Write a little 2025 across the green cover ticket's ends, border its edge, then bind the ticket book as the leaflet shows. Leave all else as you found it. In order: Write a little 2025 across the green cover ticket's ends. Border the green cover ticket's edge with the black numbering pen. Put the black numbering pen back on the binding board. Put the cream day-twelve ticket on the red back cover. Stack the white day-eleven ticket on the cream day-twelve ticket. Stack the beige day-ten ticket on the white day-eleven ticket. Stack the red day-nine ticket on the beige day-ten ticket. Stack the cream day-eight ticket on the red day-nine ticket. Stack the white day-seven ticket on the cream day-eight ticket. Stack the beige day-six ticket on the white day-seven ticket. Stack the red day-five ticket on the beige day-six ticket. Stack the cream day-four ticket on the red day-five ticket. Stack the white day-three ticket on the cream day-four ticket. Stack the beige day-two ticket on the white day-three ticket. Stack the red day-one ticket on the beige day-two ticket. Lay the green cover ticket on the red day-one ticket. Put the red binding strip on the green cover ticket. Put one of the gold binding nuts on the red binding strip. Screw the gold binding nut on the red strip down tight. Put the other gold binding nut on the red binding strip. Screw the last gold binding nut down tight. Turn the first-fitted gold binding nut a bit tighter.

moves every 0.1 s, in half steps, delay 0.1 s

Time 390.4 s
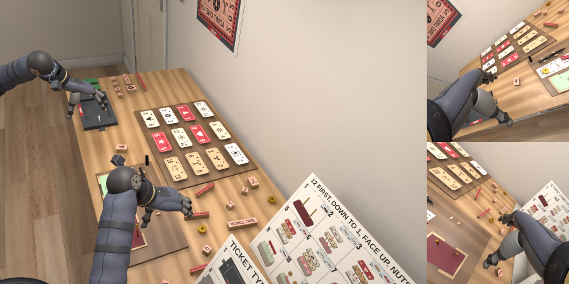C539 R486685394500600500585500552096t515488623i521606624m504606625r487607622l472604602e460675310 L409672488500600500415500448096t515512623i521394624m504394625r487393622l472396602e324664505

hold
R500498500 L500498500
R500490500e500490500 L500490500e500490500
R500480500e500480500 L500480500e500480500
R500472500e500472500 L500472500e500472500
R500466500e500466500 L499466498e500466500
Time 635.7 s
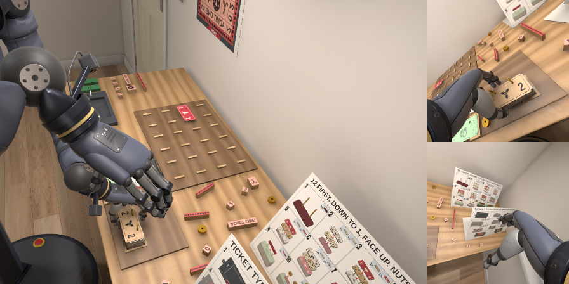C539 R478603342500600500598500482096t515488623i521606624m504606625r487607622l472604602e403593297 L458707407504600498409503458060t514491624i524416625m506416625r490459560l479460555e393657468

Ll500500504
Lr500501505l500500504
Lr500500502
L500490500
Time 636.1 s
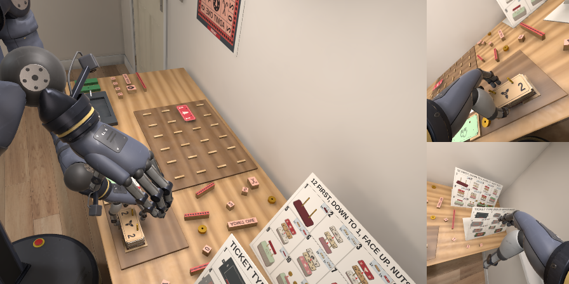C539 R478603342500600500598500482096t515488623i521606624m504606625r487607622l472604602e403593297 L458707407504600498409503458060t515491624i524416625m506416625r490460566l479461559e393657468

L500468500
L501444502
L501424508
L504424524e515498518
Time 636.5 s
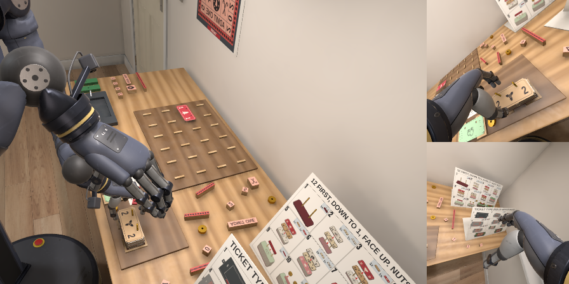C539 R478603342500600500598500482096t515488623i521606624m504606625r487607622l472604602e403593297 L459696408504600498409503458060t515491624i524416625m506416625r490460566l479461559e394657469

L512448557e512498547
L518472587e503498569
L519490601501500502500e495494580
L521498605e492490584
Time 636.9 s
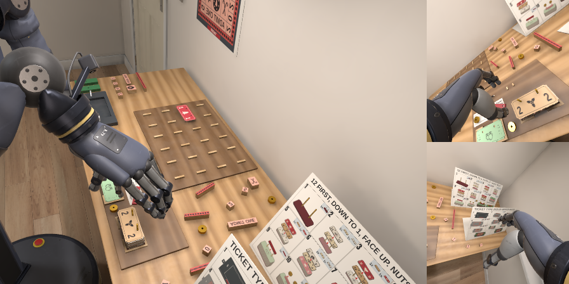C539 R478603342500600500598500482096t515488623i521606624m504606625r487607622l472604602e403593297 L462688424504600498409503458060t515491624i524416625m506416625r490460566l479461559e395656482

L520500603e490486584
L522500603502500499500e489482582
L520500603e487478581
L521500605e487472581
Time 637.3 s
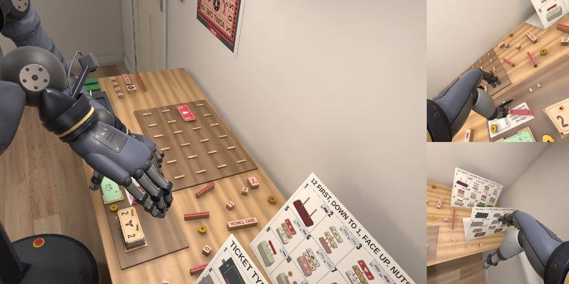C539 R478603342500600500598500482096t515488623i521606624m504606625r487607622l472604602e403593297 L466688447504600499409503458060t515491624i524416625m506416625r490460566l479461559e392652501

L521500605e485468577
L520500603e486464575
L520500603
L522500603
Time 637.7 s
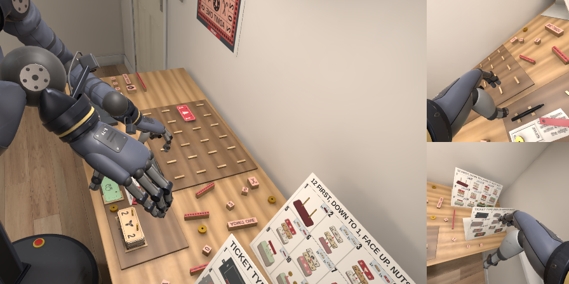C539 R478603342500600500598500482096t515488623i521606624m504606625r487607622l472604602e403593297 L471688470504600499409503459060t515491624i524416625m506416625r490460566l479461559e388644518

L522500603
L521500605
L521500605503500501500e491446558
L520500603
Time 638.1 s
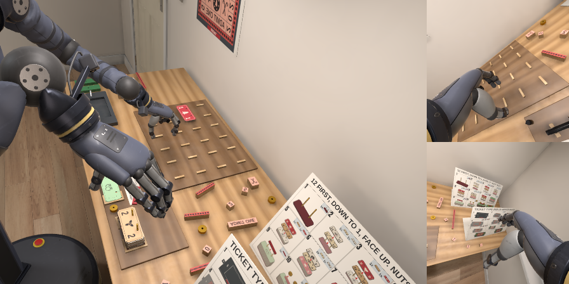C539 R478603342500600500598500482096t515488623i521606624m504606625r487607622l472604602e403593297 L475688493503600500409503459060t515491624i524416625m506416625r490460566l479461559e386634531

L520498603
L520500603
L521500605
L520500603e501452533
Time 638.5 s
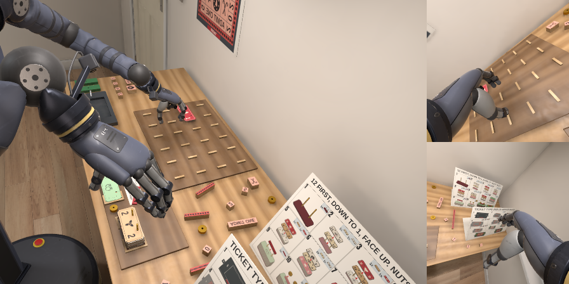C539 R478603342500600500598500482096t515488623i521606624m504606625r487607622l472604602e403593297 L480688516503600500409502459060t515491624i524416625m506416625r490460566l479461559e384623540

L522498603e506454528
L520500603e508458523
L520500603
L520500603502500499500
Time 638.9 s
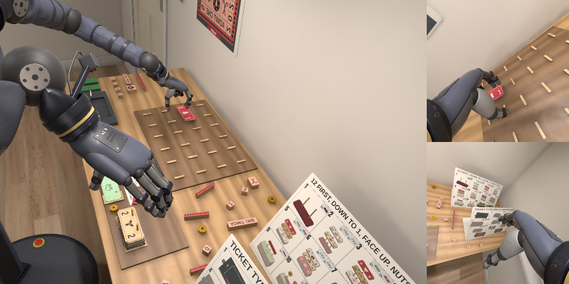C539 R478603342500600500598500482096t515488623i521606624m504606625r487607622l472604602e403593297 L484688539503600500409502459060t515491624i524416625m506416625r490460566l479461559e386614545

L522500603
L519510595
L516526581
L511546560
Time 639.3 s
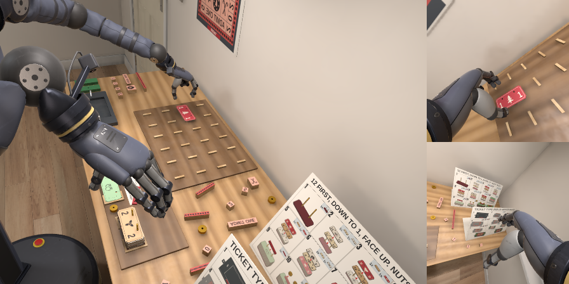C539 R478603342500600500598500482096t515488623i521606624m504606625r487607622l472604602e403593297 L488691560503600500409503459060t515491624i524416625m506416625r490460566l479461559e391612545

L507558531
L503564509
L500560500
L499546498
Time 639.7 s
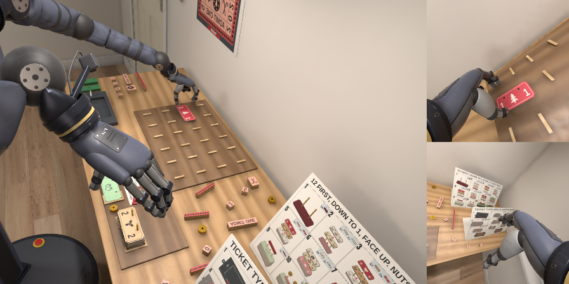C539 R478603342500600500598500482096t515488623i521606624m504606625r487607622l472604602e403593297 L489704564503600500409503459060t515491624i524416625m506416625r490460566l479461559e396621539

L499522498
hold
hold
L498500501
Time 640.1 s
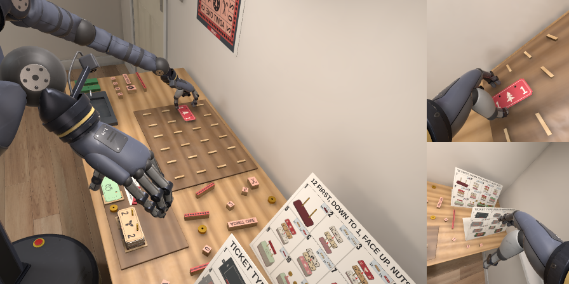C539 R478603342500600500598500482096t515488623i521606624m504606625r487607622l472604602e403593297 L489707564503600501409503459060t515491624i524416625m506416625r490460566l479461559e396622537

hold
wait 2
L497514503502498499500
L495530504
L497534503
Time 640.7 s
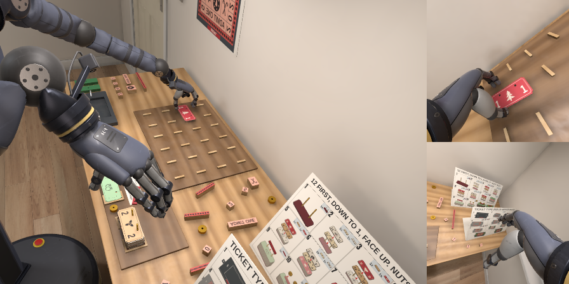C539 R478603342500600500598500482096t515488623i521606624m504606625r487607622l472604602e403593297 L488710564503600502409503458060t515491624i524416625m506416625r490460566l479461559e397624536

L501528502
L500516500
L499506498
Lt501499500
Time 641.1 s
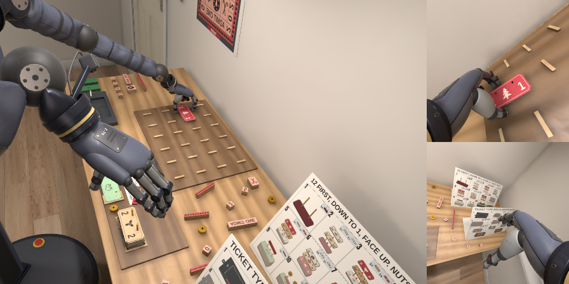C539 R478603342500600500598500482096t515488623i521606624m504606625r487607622l472604602e403593297 L489714565503600501409504458060t514491624i524416625m506416625r490460566l479461559e399626534

hold
Lt501496500i500504500m500504500
Lt501488500i500512500m500512500
Li500512500
Lt501488500i500505500m500510500
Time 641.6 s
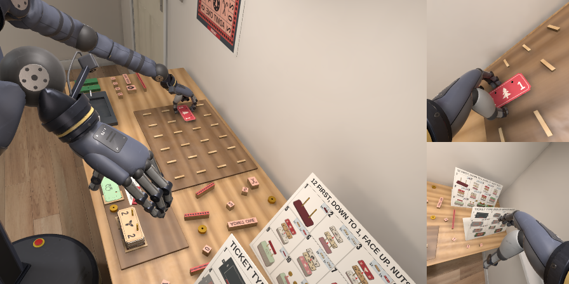C539 R478603342500600500598500482096t515488623i521606624m504606625r487607622l472604602e403593297 L488714564503600501409503458050t514488624i524423626m506423625r490460566l479461559e399626534

Lt501498500i499501500m500500499
Lt501493499i499503499m500501499r500500499l500500499
Lt501488499i499505499m500503499r500500497l501500497
Li499506499m500505499
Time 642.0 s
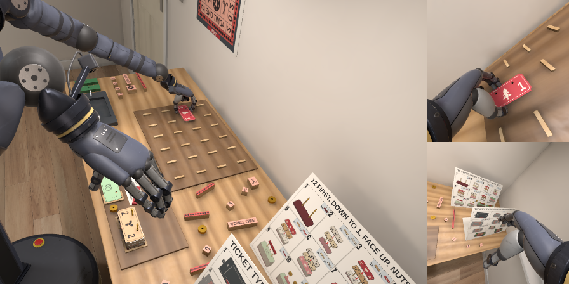C539 R478603342500600500598500482096t515488623i521606624m504606625r487607622l472604602e403593297 L488714564503600501409503458049t514488624i524424626m506424625r490460565l478461559e399626534

Lt501486499i499506499m500506499r500500497
Li499507499r500500497l501500498
Li500507499l500500498
Lr500500497l500500498
Lr500500497l500500498
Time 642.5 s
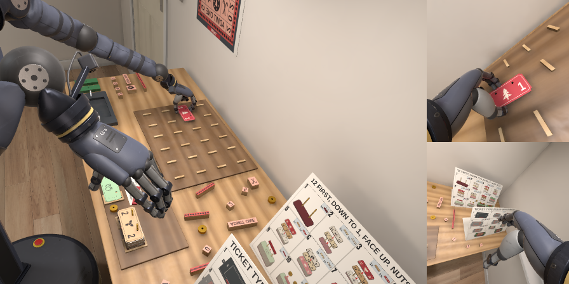C539 R478603342500600500598500482096t515488623i521606624m504606625r487607622l472604602e403593297 L488714564503600501409503458048t514487625i524425625m506425625r490460560l479461555e399626534

L501500502
L501482502i499506499r500499497l500499498
L501456502
L500426500
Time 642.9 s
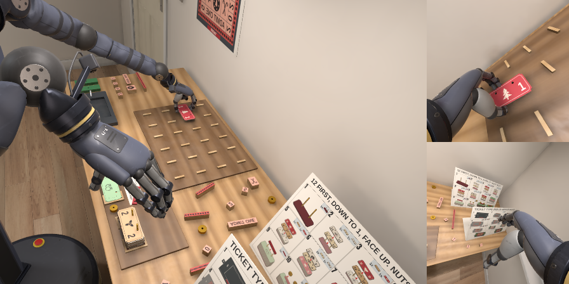C539 R478603342500600500598500482096t515488623i521606624m504606625r487607622l472604602e403593297 L489709565503600502409503458047t514487625i524425625m506424625r491459557l479460552e397624536

L497408492r499499499l500499499
L492408471
L488422443e469444537
L483454417r500498499l500499499e476468521
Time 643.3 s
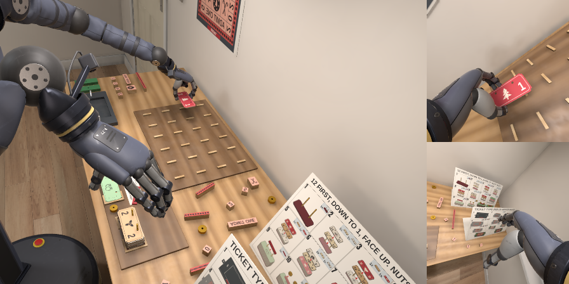C539 R478603342500600500598500482096t515488623i521606624m504606625r487607622l472604602e403593297 L487691558504600502409504458047t514487625i524425625m506424625r490458556l478459552e389612545

L481482400
L479498393
L479500393
L479500393
